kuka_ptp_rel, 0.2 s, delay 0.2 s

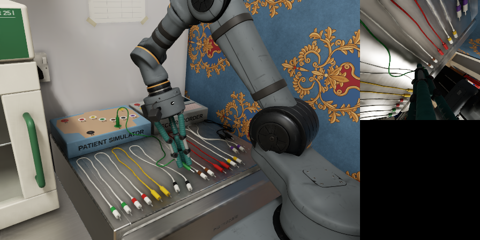R joints 25 -39 32 104 -27 80 1, 447 -25 34, -38 -16 -91, -9 -98 20, 13. Torso joints 698. Camera -55 392 451, 72 -56 -41, -60 -80 5

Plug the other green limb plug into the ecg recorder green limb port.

PTP_REL {A1 2.25, A2 0.43, A3 -4.59, A4 -0.98, A5 2.19, A6 -2.34, A7 -3.68}
GRIP(0.0)
